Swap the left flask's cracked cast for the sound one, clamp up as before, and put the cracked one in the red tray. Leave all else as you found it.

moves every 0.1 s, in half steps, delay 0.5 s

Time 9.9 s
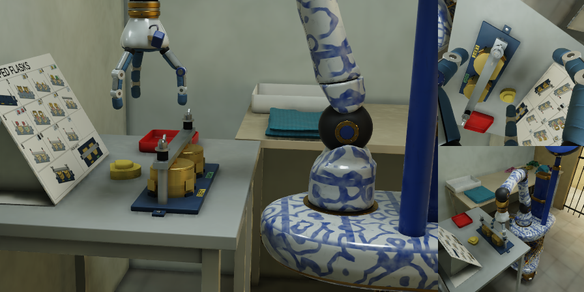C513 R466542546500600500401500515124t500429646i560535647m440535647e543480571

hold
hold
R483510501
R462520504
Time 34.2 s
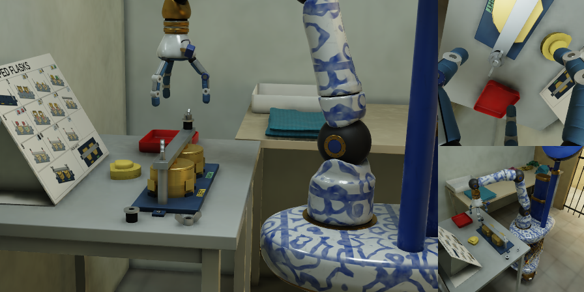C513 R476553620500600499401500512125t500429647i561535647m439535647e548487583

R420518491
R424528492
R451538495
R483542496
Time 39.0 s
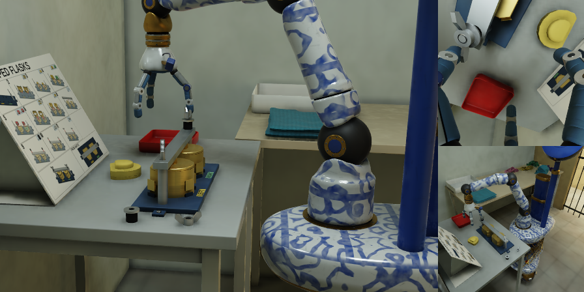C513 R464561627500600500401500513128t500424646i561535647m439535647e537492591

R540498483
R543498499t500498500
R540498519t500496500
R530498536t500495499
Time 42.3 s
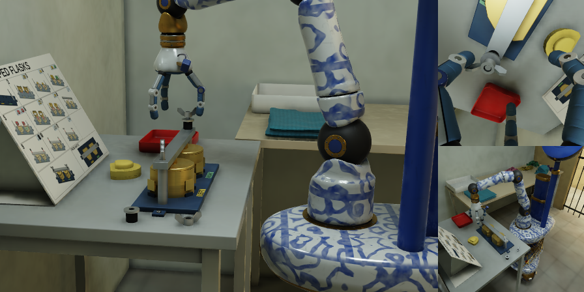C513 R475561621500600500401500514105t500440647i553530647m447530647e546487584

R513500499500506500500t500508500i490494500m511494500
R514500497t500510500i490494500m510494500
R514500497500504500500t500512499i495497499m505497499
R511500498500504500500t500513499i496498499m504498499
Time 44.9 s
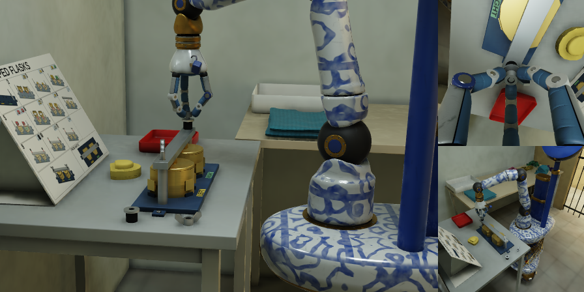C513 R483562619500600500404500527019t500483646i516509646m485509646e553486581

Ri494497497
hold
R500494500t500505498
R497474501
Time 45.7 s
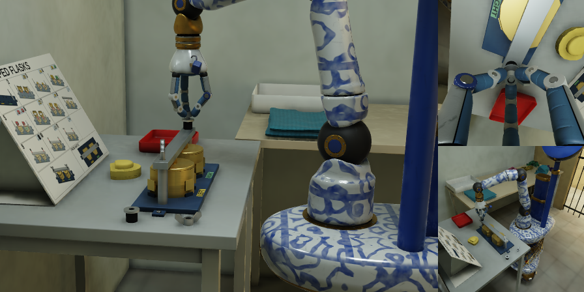C513 R483562619500600500404500527015t500485646i514507646m486508646e553486581

R455564537500492500500i493499497
R461588532502494501500
R464594530502494501500
R467596529502494501500e459526538
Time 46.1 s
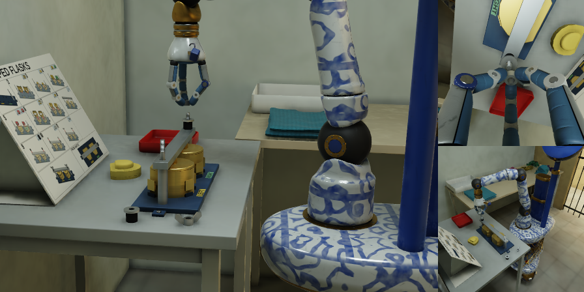C513 R480553622500600500403500525015t500485646i514507645m486508646e548487584

R467596529502494501500
R468592527499494502500
R470586524
R479568518502496501500
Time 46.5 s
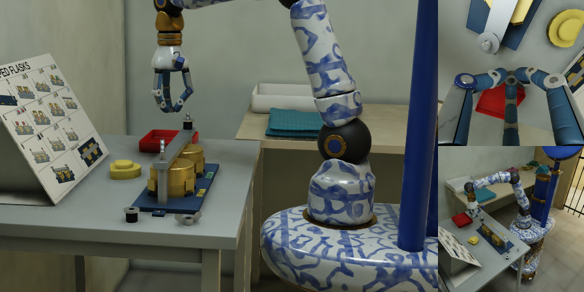C513 R471563629501600499402501521014t500485646i513507645m486508646e540490589

R489550510
R495532504
R499520502
R500508500
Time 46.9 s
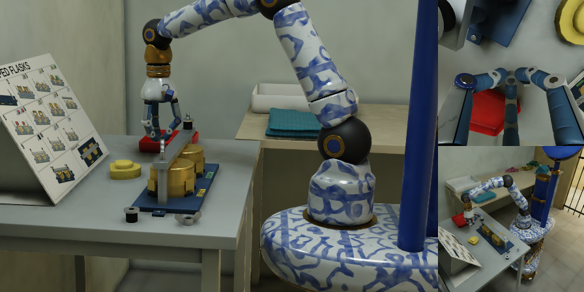C513 R464582634501600499401501516014t500485646i513507645m486508646e531497597

hold
hold
Rt500502499i497499499m504498498
Rt500501500i499500500m501500500
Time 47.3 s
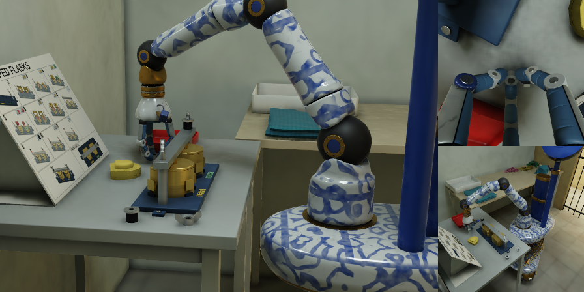C513 R460594637501600500401501515014t500485646i513507645m486508646e525501600

Rt500499500i501501500m499500500
Rt500498500i501501500m498501500
Rt500497500i502502500m498501500
Rt500497500i502502500m497502500
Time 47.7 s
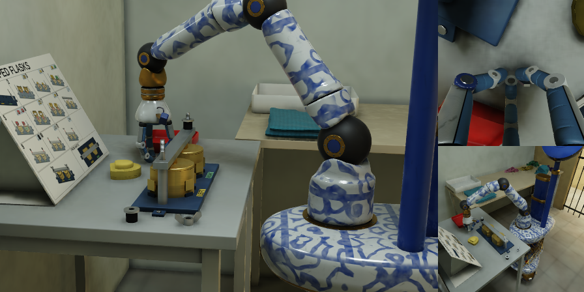C513 R460594637500600500401500515015t500485646i513507646m486508646e525501600

Rt500489500i509506500m491505500
Rt500486501i512508501m489506501
Rt500487501i512508501m489506501
Rt500491501i510506501m491505501
R500488500t500495500
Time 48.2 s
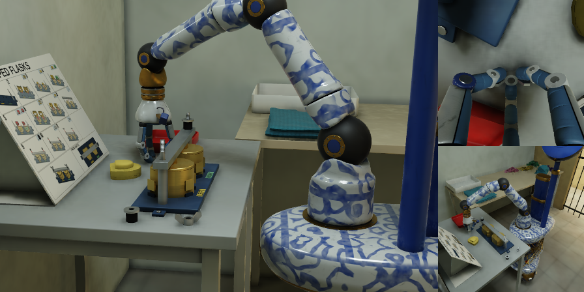C513 R460594637500600500401500515018t500484646i515508646m485509646e525501600

R500464500t500500499i501500500m499500500
R505436496t500507498i493495498m508496498
R514416490t500509498i489493497m511494497
R524404482499500502500t500502501i498499501m502499501
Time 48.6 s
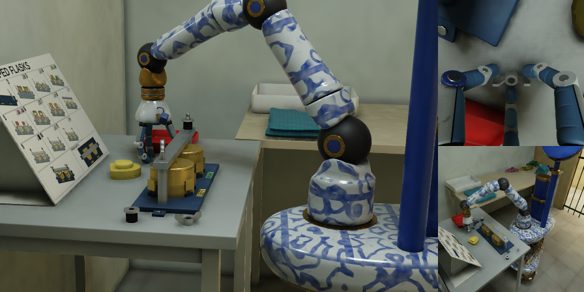C513 R460594637500600500401500515040t500471646i524514646m476514646e525501600

R531404474i501501501m499500501
R534406472499498502500t500502500i497499500m503498500
R536408470t500500501i501500501m498501501
R539408468500498500500
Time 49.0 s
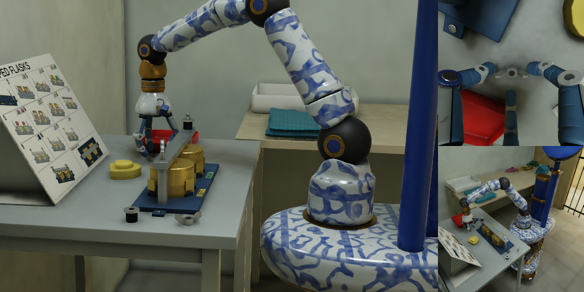C513 R461587637500600500401500515046t500469646i527516646m473515646e528499599

R543412466500500500500m497502501
R549436460501500503500i501501500
R558476454501498503500
R550524459499498502500
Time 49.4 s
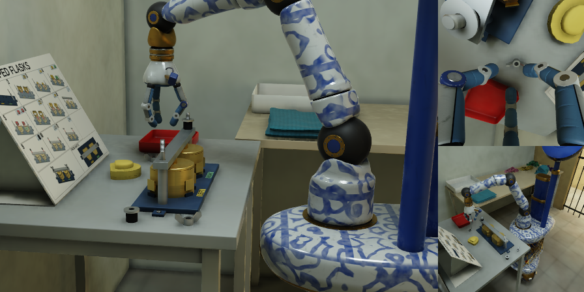C513 R467567632498600500401498514037t500472646i523513646m478513646e537492592

R528568478
R509582494
R503570499
R501548498
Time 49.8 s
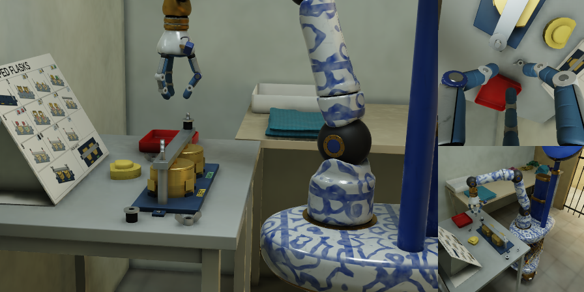C513 R476550625497600501401496513039t500472647i524513647m476514647e549487584

R500528500
R500514500
hold
hold
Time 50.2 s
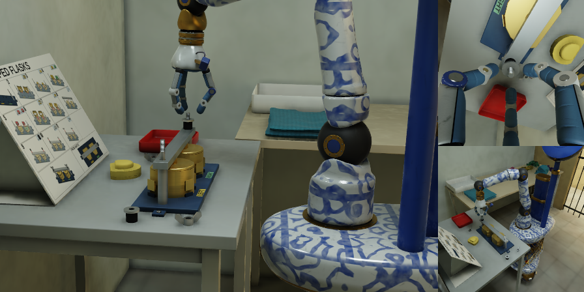C513 R483561620496600500401496513040t500472647i524514646m476514647e555485580

hold
R499500502t500506499i496497500m505497500
R497502501i491495500m509495500
Rt500506500i491495500m505497500
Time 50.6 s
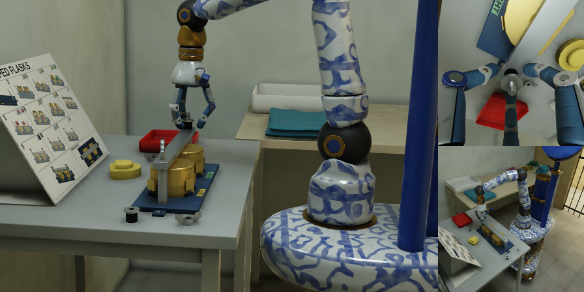C513 R483568619496600500401496513040t500472647i524514646m476514647e554486581

R500500500t500505500i496498500m505497500
Rt500505500i497498500m503498500
Rt500502499i498499499m503498499
Rt500504498i493496497m507496497
Rt500501500i498499500m502499499
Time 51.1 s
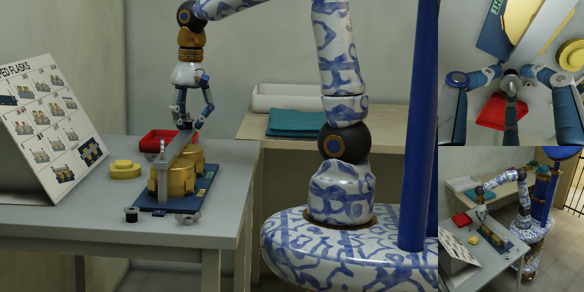C513 R483569620496600500401496513028t500477646i519511647m481511647e553486581

Rt500504499i495497498m506497498
Rt500507498i493496496m508496496
Ri492496496
hold
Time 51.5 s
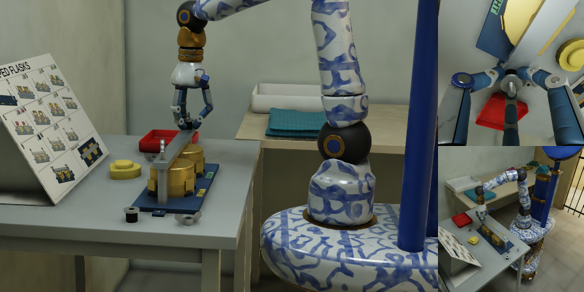C513 R483569620496600500401496513020t500481646i515509646m485509647e553486581

hold
R500474500
R499444502
R501418503
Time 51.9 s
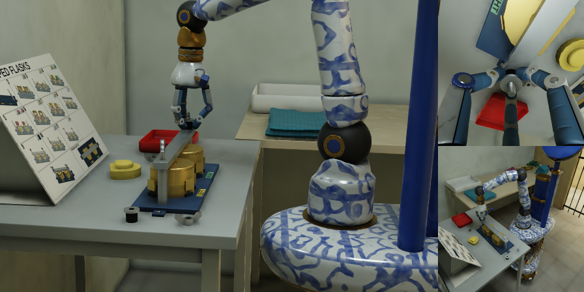C513 R483569620496600500401496513017t500483646i514508646m486508646e553486581

R505412508
R522432528
R540470549499500497500
R544522554
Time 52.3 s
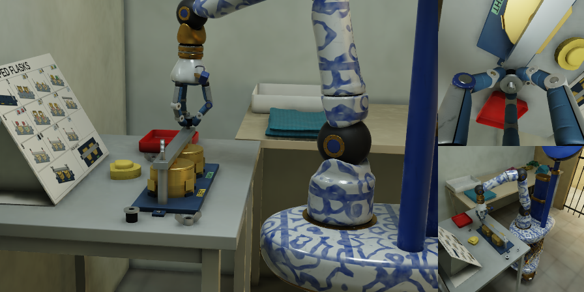C513 R483565620496600500401496513017t500483646i514508646m486508646e554486580

R539566546499500497500
R533588538
R531592534501500498500
R527594532
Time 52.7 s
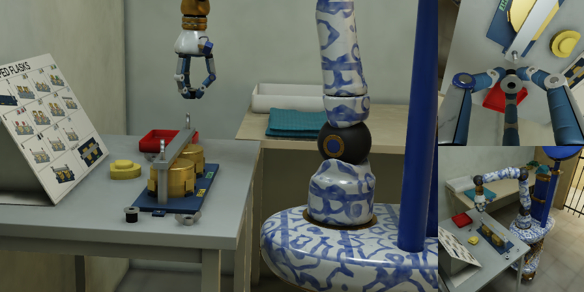C513 R486550624495600500401495513017t500483646i514508646m486508646e556485579

R527594529501500498500
R523592527
R519588522
R514570516
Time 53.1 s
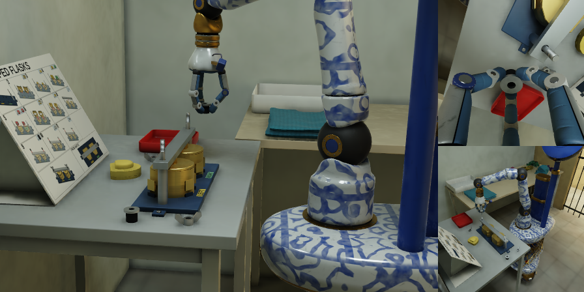C513 R493564633497600500401497513017t500483646i514508646m486508646e556485582

R509550508
R503530502
R500518500500500500500
hold
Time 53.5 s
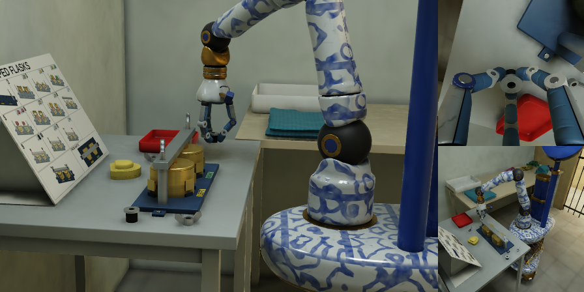C513 R499586640498600500401498513017t500483646i514508646m486508646e550487588

R500502500
hold
hold
Rt500504498i494498498m505497498
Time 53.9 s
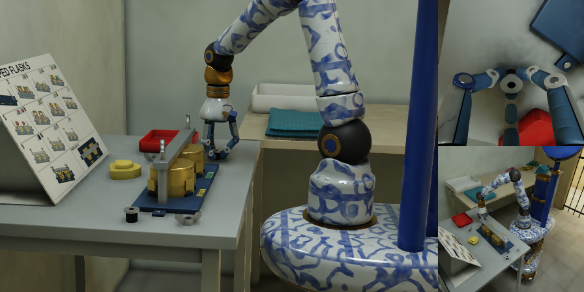C513 R500594641498600500401498513017t500483646i514508646m486508646e548488591

Rt500501499i498499499m502499499
Rt500499500i501500500m499500500
Rt500499500i501500500m499501500
Rt500498500i502501500m499501500
Rt500498500i502501500m498501500
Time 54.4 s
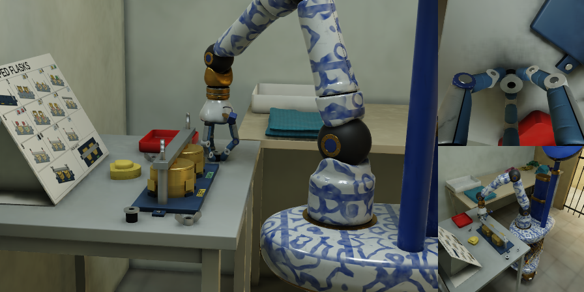C513 R500594641498600500401498513017t500483646i514508646m486508646e548489591

Rt500495500i505503500m495503500
Rt500492500i507504500m493504500
Rm494504500
hold
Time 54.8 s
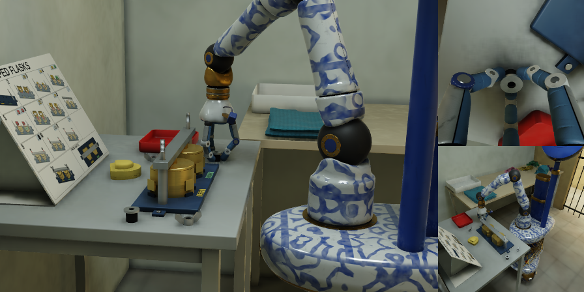C513 R500594641498600500401498513020t500481646i515509646m484509647e548489591

Rm498501500
Ri501501500
hold
hold
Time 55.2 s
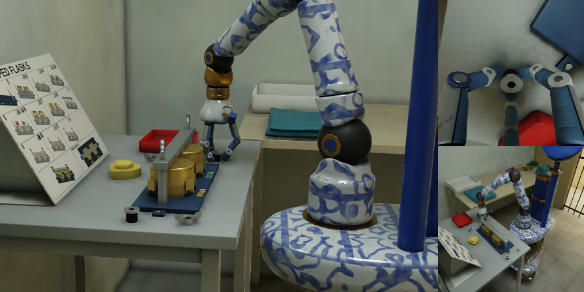C513 R500594641498600500401498513033t500475646i521512646m479512646e548489591

R500472500t500494500i505503500m495503500
R498442499t500490500i509505500m491505500
R497416493t500492500
R493404488
R490398479
R486398470499500497500
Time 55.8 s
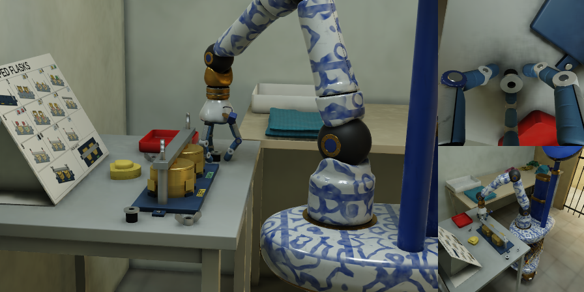C513 R500594641498600500401498513039t500472646i524514646m476514647e549488590

R481404459
R477416447
R470448428
R460478410499500497500
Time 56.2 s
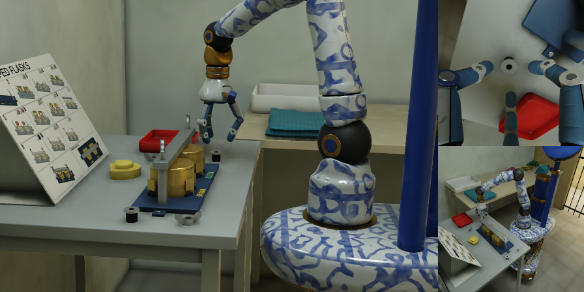C513 R499578640498600500401498513057t500463646i532518646m468518647e553486586

R455496403
R455502403498500496500
R458510402
R459520405
